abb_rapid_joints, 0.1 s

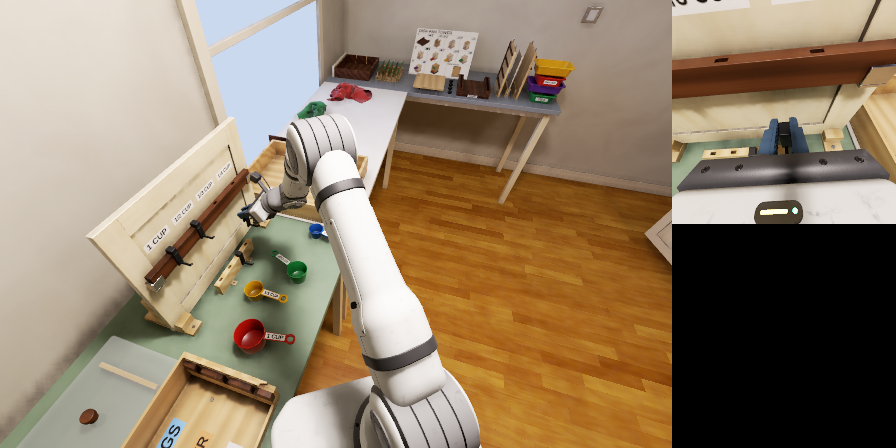R joints -9 54 91 101 40 43, 738 251 177, 43 71 -56, 85 -52 0, 15. Torso joints 606. Base. Camera 2 131 838, 67 -17 -72, -24 -97 0
MoveAbsJ [-9.2,53.6,91.3,101.0,39.9,42.8], vmax, fine, tool0;
g_MoveTo 14.7;
Set_torso [606.2];
Set_base [0.0,0.0,0.0];

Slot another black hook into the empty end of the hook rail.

MoveAbsJ [-7.5,49.3,88.5,91.1,40.2,54.1], vmax, fine, tool0;
g_MoveTo 0.0;
Set_base [0.1,0.0,0.0];
